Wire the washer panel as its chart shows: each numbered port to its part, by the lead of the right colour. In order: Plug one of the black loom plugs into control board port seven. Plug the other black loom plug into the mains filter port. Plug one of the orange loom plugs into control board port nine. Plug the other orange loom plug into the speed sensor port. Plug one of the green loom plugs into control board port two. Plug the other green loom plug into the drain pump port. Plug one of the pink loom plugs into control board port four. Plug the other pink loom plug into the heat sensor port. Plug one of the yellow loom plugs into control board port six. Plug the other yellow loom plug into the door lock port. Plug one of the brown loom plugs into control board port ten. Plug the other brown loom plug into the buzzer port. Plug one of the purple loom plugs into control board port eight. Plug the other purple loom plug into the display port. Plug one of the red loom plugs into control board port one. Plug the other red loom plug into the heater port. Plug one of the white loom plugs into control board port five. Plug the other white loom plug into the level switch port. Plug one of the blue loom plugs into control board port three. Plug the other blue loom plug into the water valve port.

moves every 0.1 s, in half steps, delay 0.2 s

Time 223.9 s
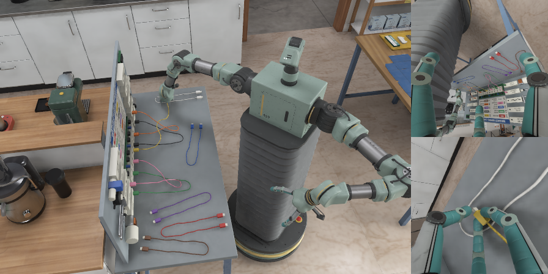C548 R418870667484578561521563425016t500476646i512503648m489503648e459763618 L571804429459585533479527406142t500582647i571459647m429459647e665752420

hold
R504474499499502502500
R506452498498502507500
R511428495495500518500
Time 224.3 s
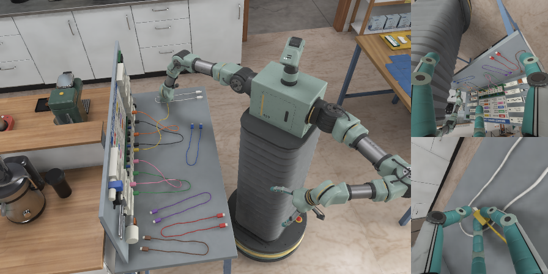C548 R418870667484578561521563425016t500476646i512503648m489503648e459762618 L571804429459585533479527406142t500582647i571459647m429459647e665752420

R520422490494498527500
R523430487490492534500
R523446485486486536500e526436525
R523462485483480534500e532452530
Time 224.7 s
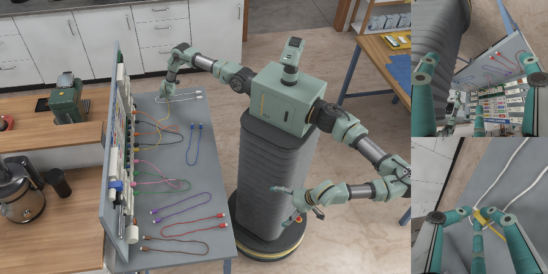C548 R420859666474577559514563424016t500476646i512503648m489503648e460746620 L571804429459585533479527406142t500582647i571459647m429459647e665752420

R520468483481478535500
R518474482481478535500
R515476479479476534500
R511480474478472530500
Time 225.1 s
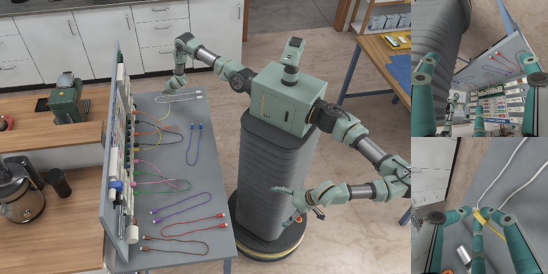C548 R423851663452574547510558419016t500476646i512503648m489503648e466739626 L571804429459585533479527406142t500582647i571459647m429459647e665752420

R506484473478470525500
R498490467482464518500
R492494465487460512500
R483500463495456506500
